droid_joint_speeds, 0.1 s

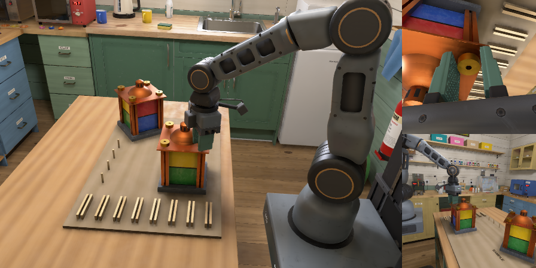R joints 25 0 124 0 55 131, 364 -142 179, 0 0 -100, -41 91 0, 28. Torso joints 512. Base. Camera 363 598 649, 1 -86 -52, -100 -4 5

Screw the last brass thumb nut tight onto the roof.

[0.00, -0.02, 0.00, 0.00, 0.01, -2.23, 0.70, 0.000, 0.000, 0.000, 0.00]
